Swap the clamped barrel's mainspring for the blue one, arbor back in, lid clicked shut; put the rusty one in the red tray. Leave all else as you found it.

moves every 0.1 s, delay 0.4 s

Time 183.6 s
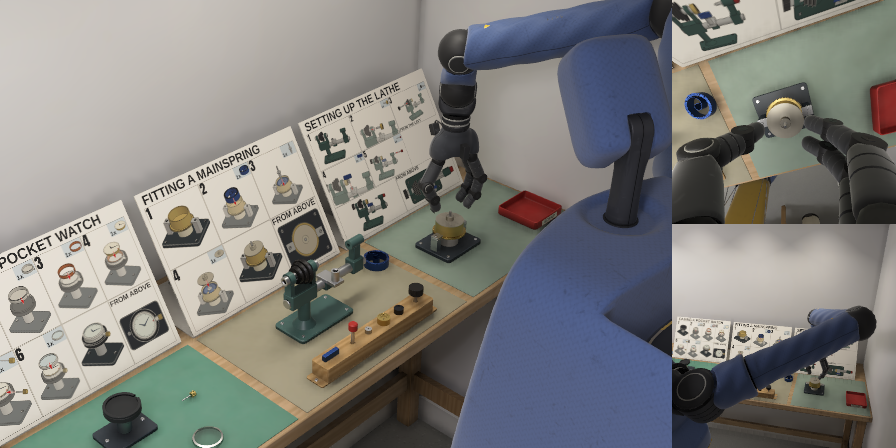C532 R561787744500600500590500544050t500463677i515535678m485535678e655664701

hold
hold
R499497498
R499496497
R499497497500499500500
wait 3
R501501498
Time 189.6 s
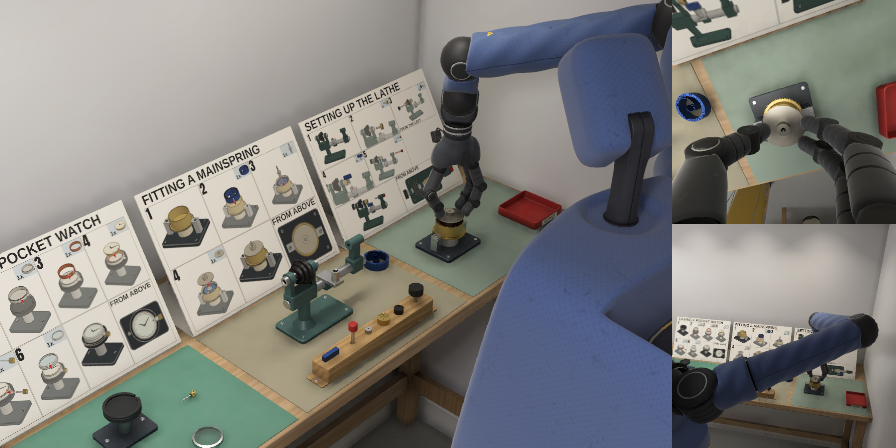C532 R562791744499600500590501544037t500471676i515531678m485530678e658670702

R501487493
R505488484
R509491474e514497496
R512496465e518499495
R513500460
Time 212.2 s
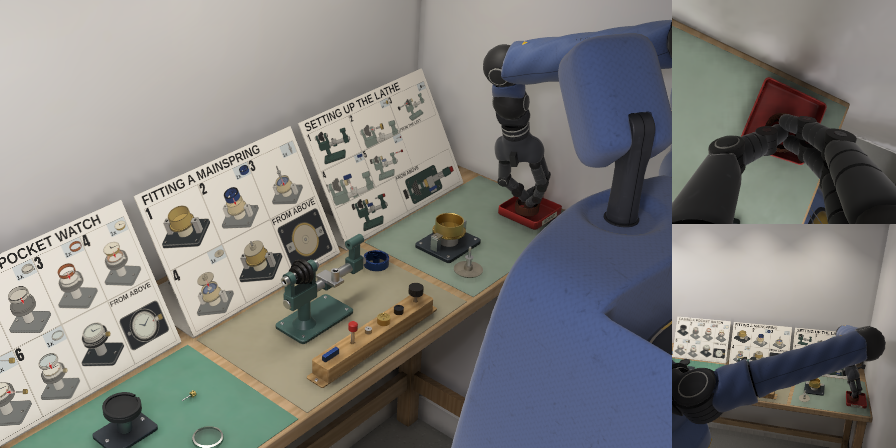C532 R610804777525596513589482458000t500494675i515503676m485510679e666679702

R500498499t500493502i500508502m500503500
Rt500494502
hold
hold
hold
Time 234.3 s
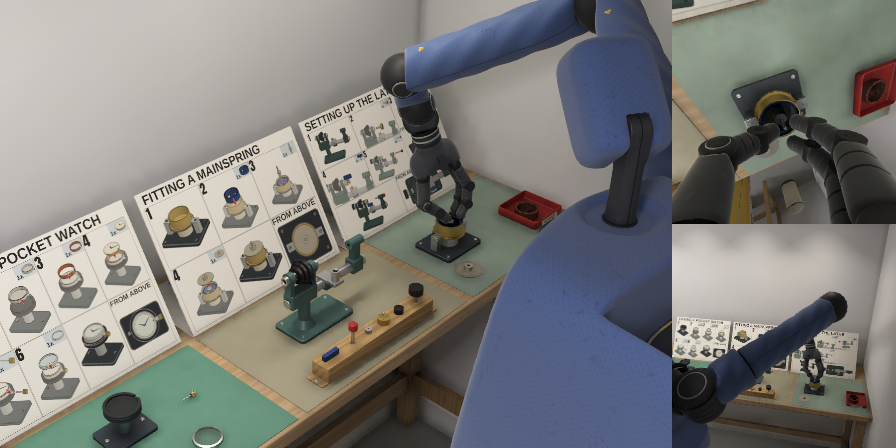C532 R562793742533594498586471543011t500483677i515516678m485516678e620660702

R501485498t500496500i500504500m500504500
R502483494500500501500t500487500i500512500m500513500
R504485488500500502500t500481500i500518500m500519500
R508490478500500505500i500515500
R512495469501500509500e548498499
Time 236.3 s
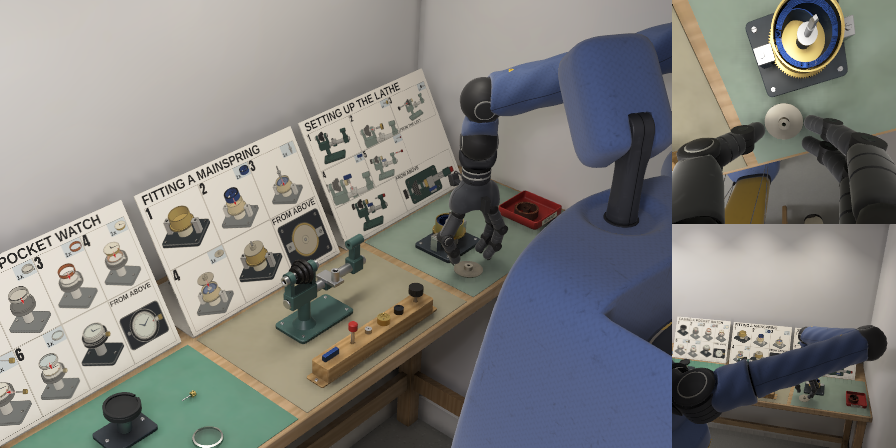C532 R571804719500600500590500544050t500463677i515536678m485536678e669677701

R500502498
R500506499
R500508500
R500509499
R501509498
R501507498
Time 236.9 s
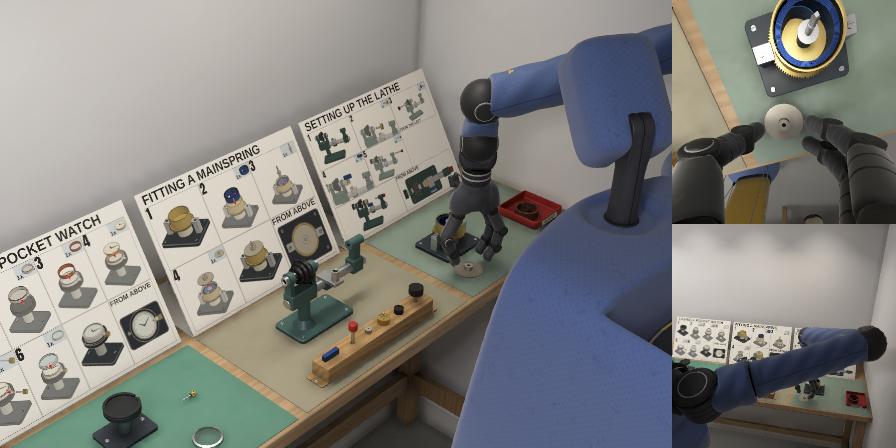C532 R571806719500600500590500544050t500463677i515536678m485536678e668677701

R500504498e503511501
hold
hold
hold
Rt500509500i500491500m500492500
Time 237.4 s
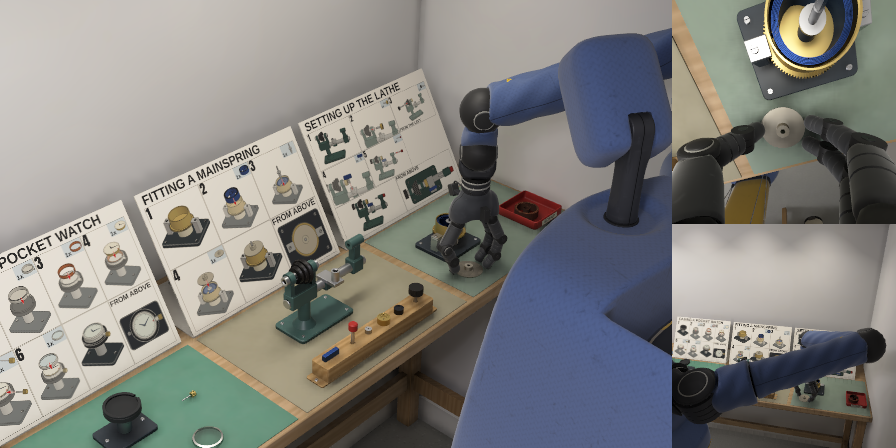C532 R571811719500600500590500544050t500463677i515536678m485536678e668681702

Rt500512500i500488500m500488500
Rt500507500i500493500m500493500
Rt500506498i500495499m500496499
Rt500510496i500493497m500493497
Rt500514495i500489497m500490497
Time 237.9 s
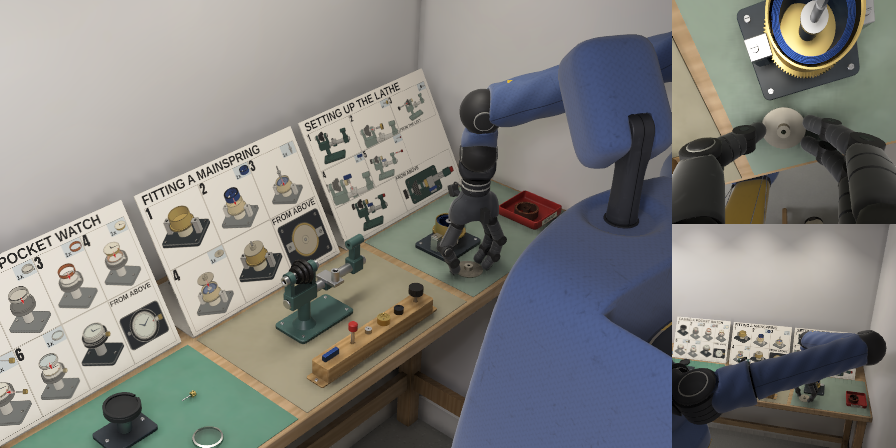C532 R571811719500600500590500544039t500469677i515530679m485530678e668681702

R500498499
R500496499
R500492499
R500488498
R499482498
R499474499
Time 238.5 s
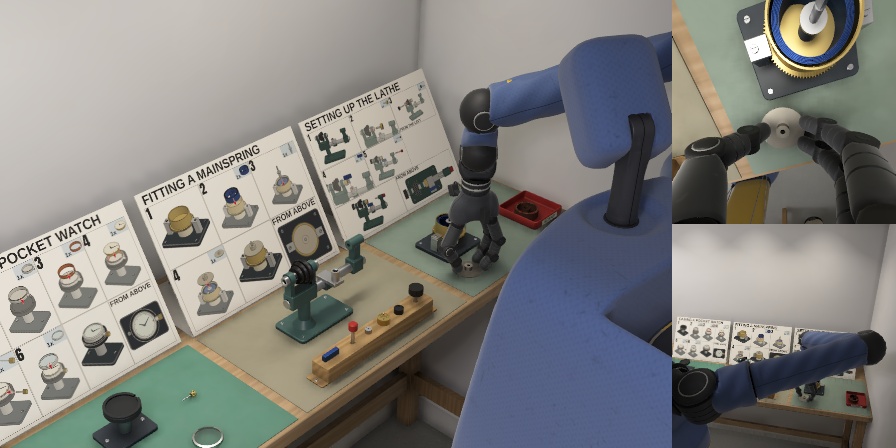C532 R571811719500600500590500544035t500471676i515528678m485529678e668681702

R499466501
R498459504
R495459512e499483497
R492466523e489485500
R488477532e482490503
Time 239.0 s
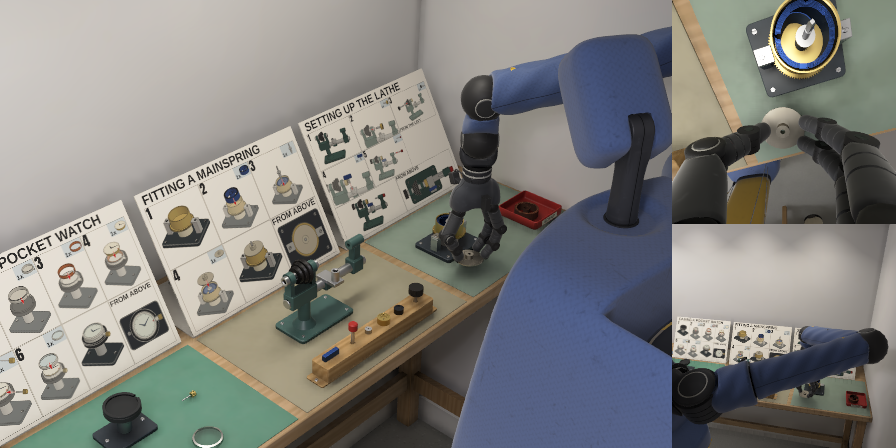C532 R571800720500600501590500544035t500471676i515528678m485529678e671677701

R486488538e477494505
R487496536e478497505
R489499530
R493501520
R496502511
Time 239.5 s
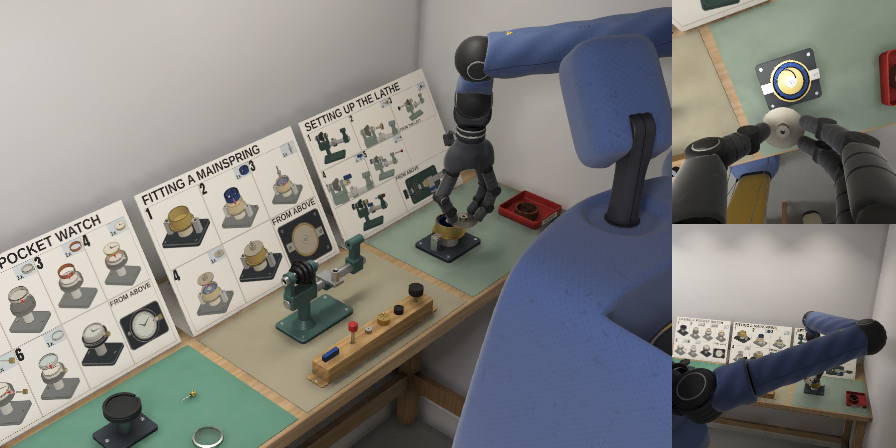C532 R566785733500600500590500544035t500471676i515528678m485529678e665670701

R498502504
R499500501
hold
hold
hold
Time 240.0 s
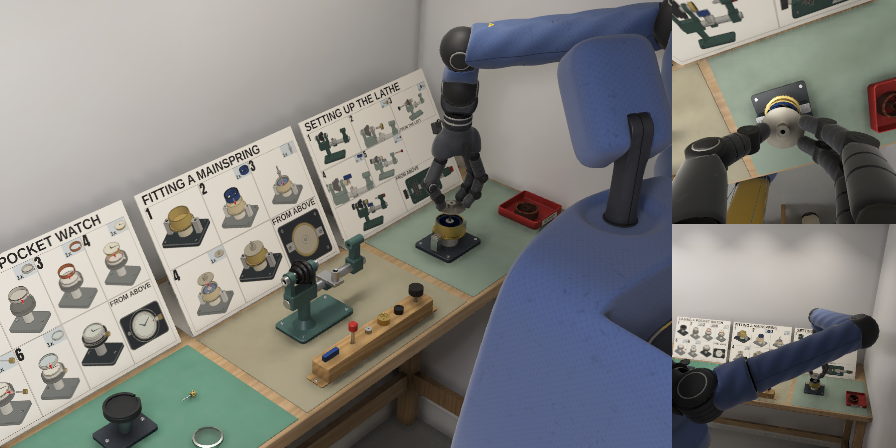C532 R562786744500600500590500544035t500471676i515528678m485529678e658670702

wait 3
R500500498
R500501498
R500502498
R499503498
R500504498
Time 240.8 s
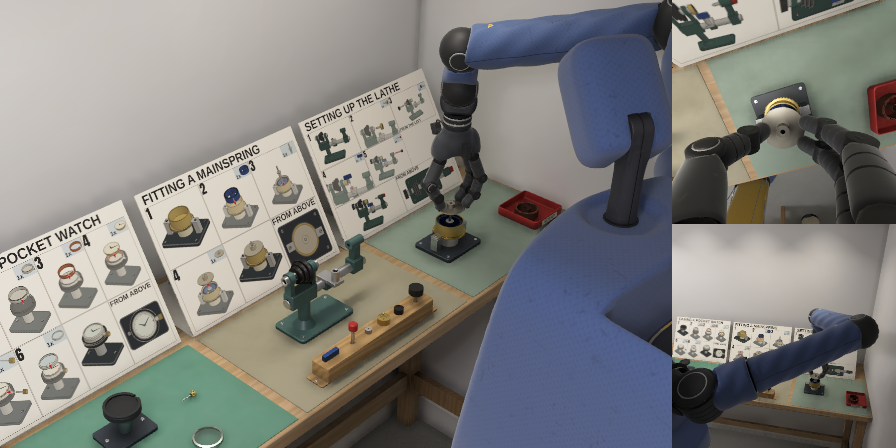C532 R562787744500600500590500544035t500471676i515528678m485529678e658671702

R500504499
R500505499
R500506498
R500506498
R500505498
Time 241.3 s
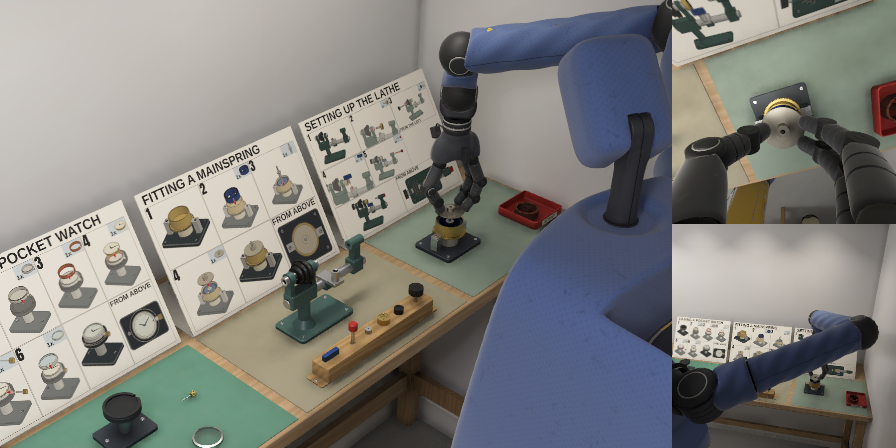C532 R562789744500600500590500544035t500471676i515528678m485529678e658672703

R500504499
R500502499
R500500498
R500499498
hold
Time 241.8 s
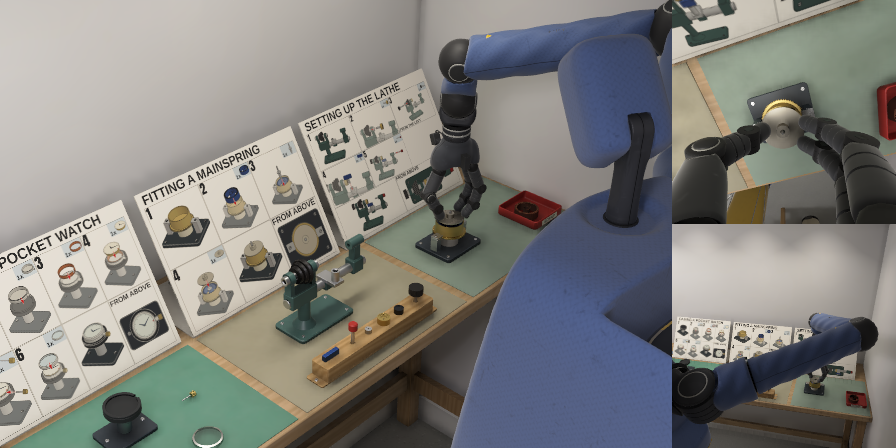C532 R562793744500600500590500544035t500471676i515528678m485529678e657674703

hold
Rt500512496i500491497m500491497
Rt500505498i500497498m500496499
Rt500497500i500503500m500502500
Rt500494500i500505500m500505500
Rt500493500i500506500
Rt500496500i500504500
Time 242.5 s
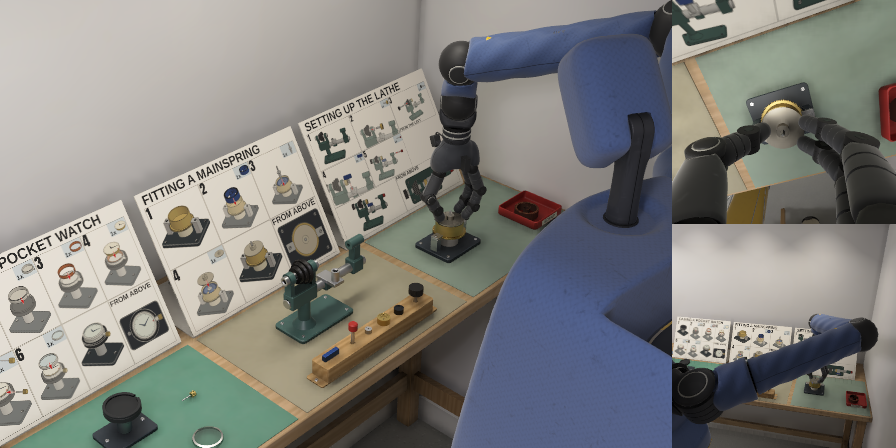C532 R562794744500600500590500544035t500471676i515528678m485529678e657674703

Ri500501500
hold
R499497498
R499494498
R500493498
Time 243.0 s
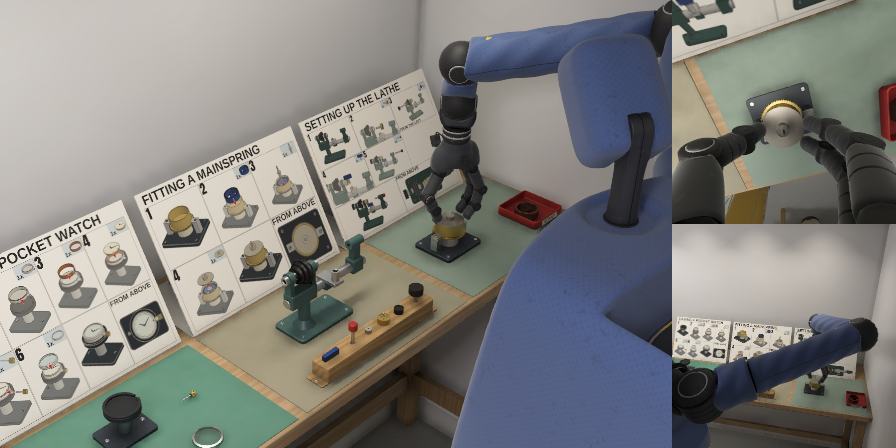C532 R562794744500600500590500544047t500465676i515534678m485534678e657674703

R500495498
R499497498
Rt500504500i500496500m500496500
Rt500511500i500488500m500488500
Rt500511500
Rt500502500i500498500m500498500
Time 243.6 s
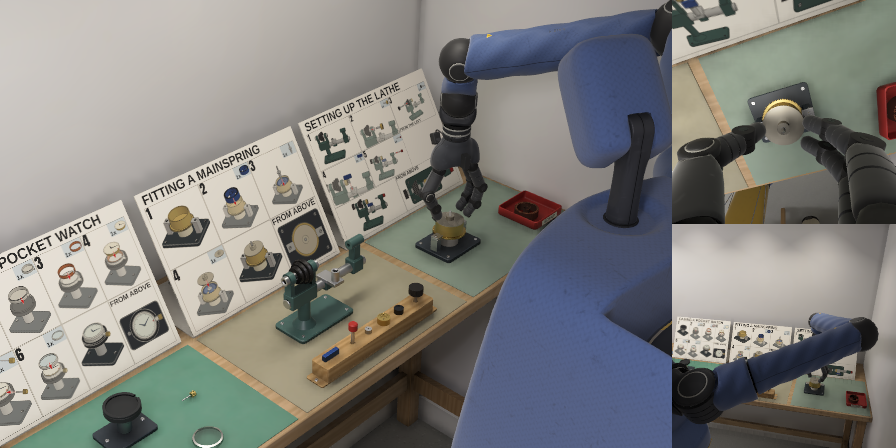C532 R562792744500600500590500544047t500465676i515534678m485534678e657673703

Rt500507498i500495498m500495498
Rt500501500i500499500m500499500
Rt500506499i500494499m500494499
Rt500509497i500492498m500492498
Rt500500501i500500501m500500501
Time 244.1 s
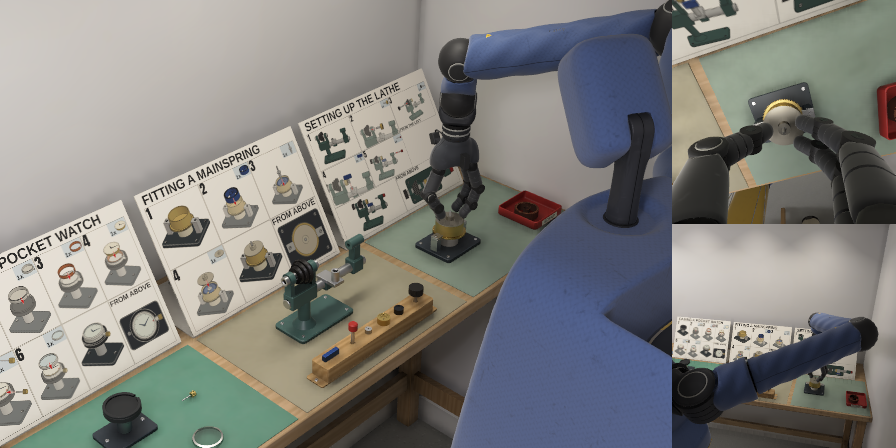C532 R562792744500600500590500544029t500474676i515525678m485525678e657673703

hold
hold
R500500498
R500502498
R500503498
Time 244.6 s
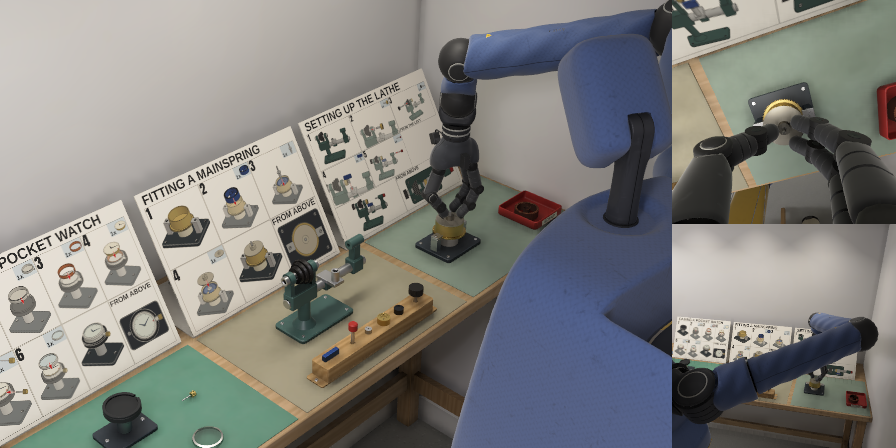C532 R562792744500600500590500544016t500480675i515519677m485519677e657673703

R500502499
R500501499
hold
Rt500499500
hold
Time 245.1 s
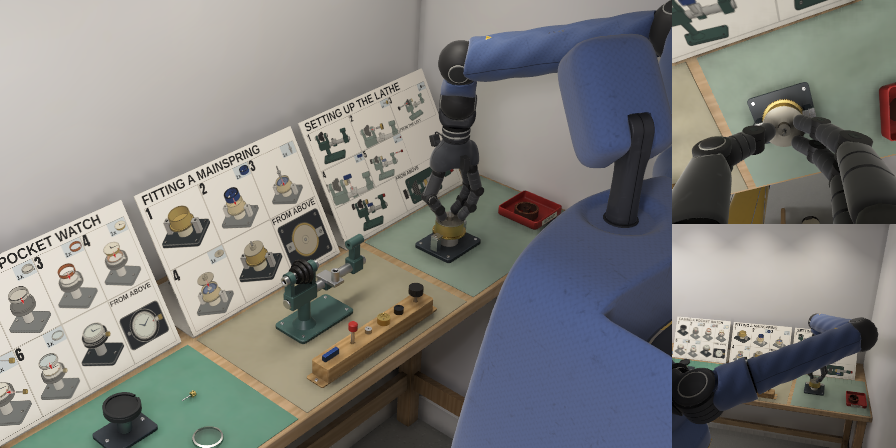C532 R562794744500600500590500544021t500478677i515521678m485521678e657674703

Ri500501500
R500503498
R500505498
R500507498
R500508498t500499501
hold
R500508499
Rt500498501
hold
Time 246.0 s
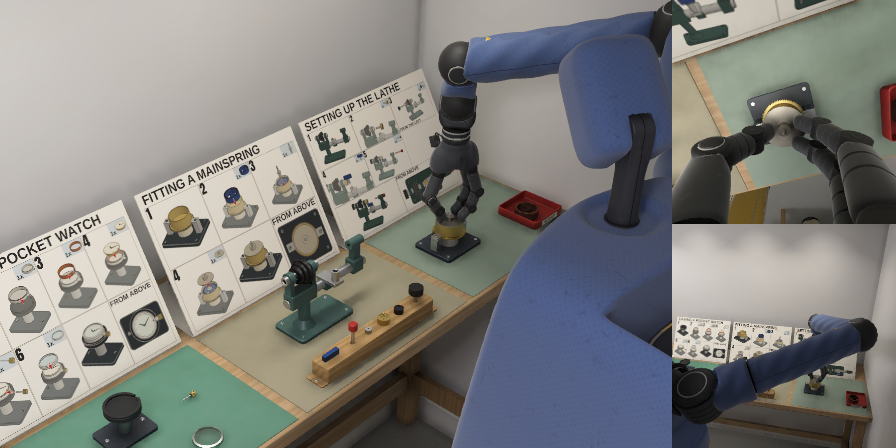C532 R562794744500600500590500544022t500478676i515522678m485522678e657675704

hold
R500503499
R500499499t500497502
R500495499e501496499
R500491498t500492501i500505500m500505500
R500486497t500485500i500513500m500513500
R500482497t500481499i500520500m500520500
R500476498t500484499i500519500m500519500
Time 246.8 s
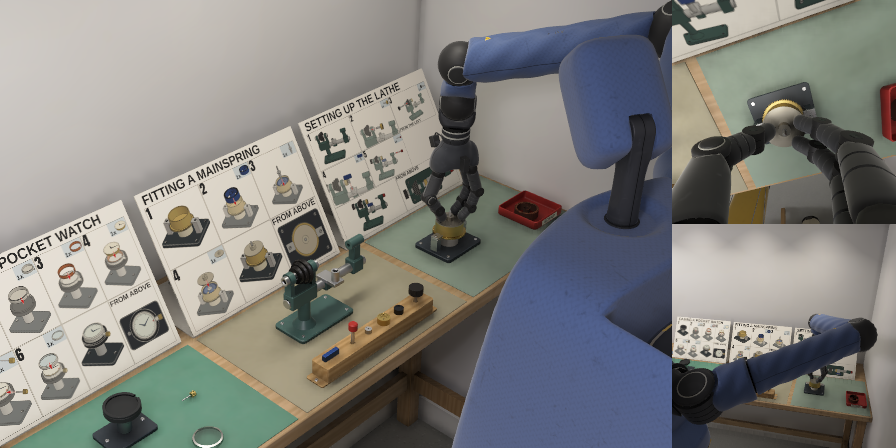C532 R562794744500600500590500544022t500477677i515522678m485522678e657674703

R500472498
R499467499
R500465499
R499469499
R500474498e498488497
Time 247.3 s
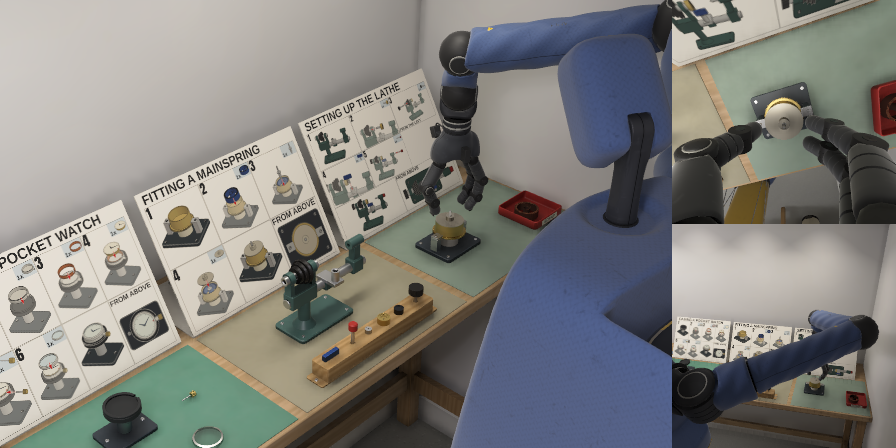C532 R562785744500600500590500544064t500455677i515542678m485542678e659669702

R500482498e496487497
R499488498e496490498
R499494499e496497500
R500497499e498499500
Re498502501
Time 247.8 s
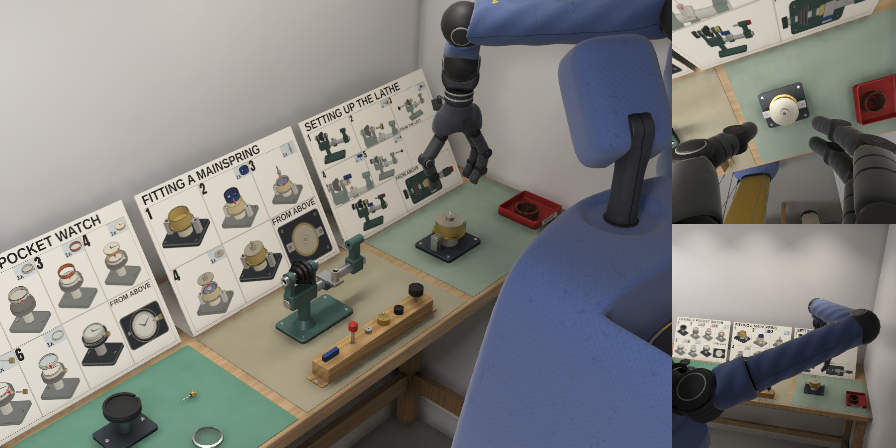C532 R562771744500600500590500544070t500453677i515545678m485545678e660664700

hold
hold
hold
hold
hold
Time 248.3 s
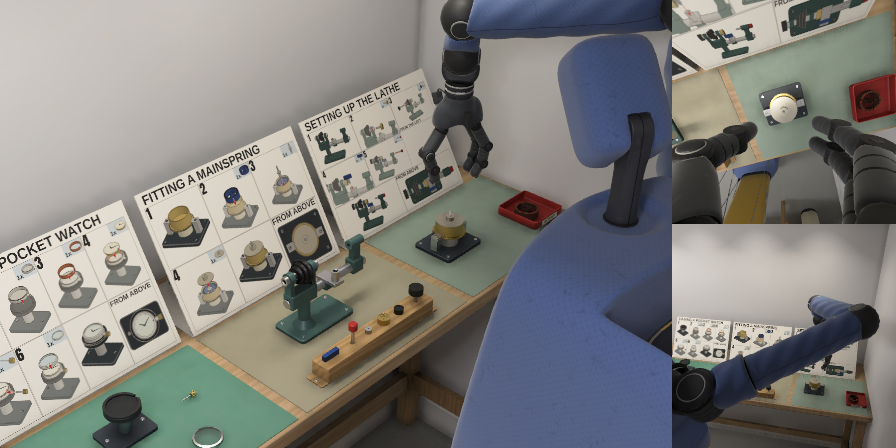C532 R562768744500600500590500544070t500453677i515545678m485545678e659660699

hold
hold
hold
hold
hold
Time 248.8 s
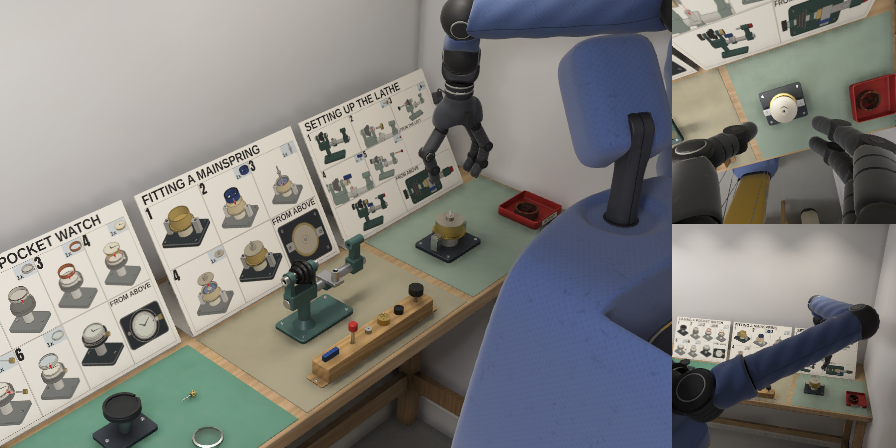C532 R562768744500600500590500544070t500453677i515545678m485545678e659661699

hold
hold
hold
hold
hold
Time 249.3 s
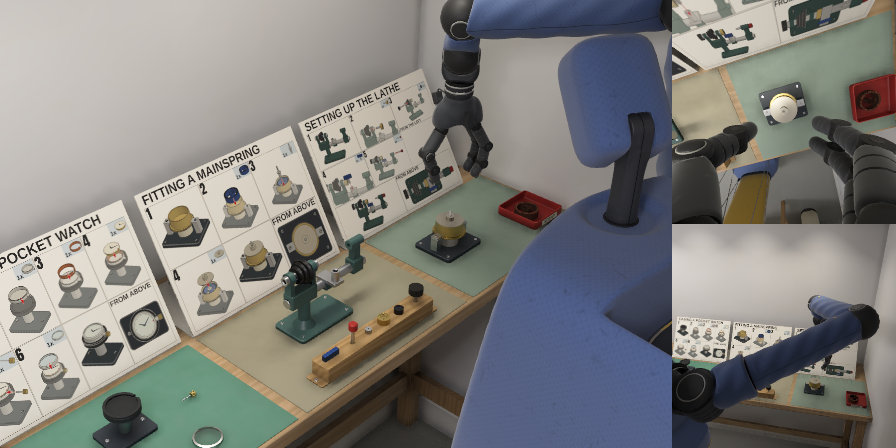C532 R562768744500600500590500544070t500453677i515545678m485545678e659661699

done
